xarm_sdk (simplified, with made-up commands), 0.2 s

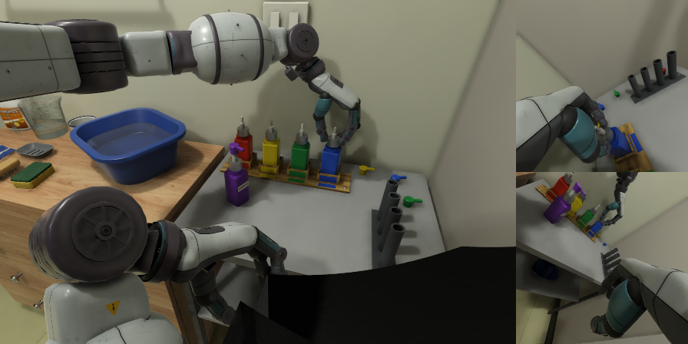R 378 -19 910, 0 -39 -92, 95 -29 12, 50, tips 22 23 154, 30 93 155, 6 93 154. L 875 -17 941, 1 -1 -100, -23 97 -1, 23, tips 21 -33 153, 31 -79 155, 6 -73 154. Base. Camera 163 -145 1306, 74 37 -57, 44 -90 -2
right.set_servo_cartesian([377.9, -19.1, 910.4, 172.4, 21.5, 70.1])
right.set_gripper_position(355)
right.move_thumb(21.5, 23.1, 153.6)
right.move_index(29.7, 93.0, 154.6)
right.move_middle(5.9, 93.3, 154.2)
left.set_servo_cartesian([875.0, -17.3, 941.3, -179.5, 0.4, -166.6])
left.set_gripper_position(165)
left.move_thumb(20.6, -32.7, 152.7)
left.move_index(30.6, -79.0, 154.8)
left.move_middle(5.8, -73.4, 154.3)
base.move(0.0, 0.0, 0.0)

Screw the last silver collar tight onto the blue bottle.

right.set_servo_cartesian([377.4, -18.8, 910.7, 172.3, 21.5, 70.1])
right.set_gripper_position(357)
right.move_thumb(21.6, 23.1, 153.7)
right.move_index(29.7, 92.5, 154.7)
right.move_middle(5.9, 93.5, 154.3)
left.set_servo_cartesian([871.8, -14.4, 941.3, -179.6, -0.1, -165.6])
left.set_gripper_position(159)
left.move_thumb(20.6, -31.7, 152.7)
left.move_index(30.6, -80.0, 154.8)
left.move_middle(5.8, -74.3, 154.3)
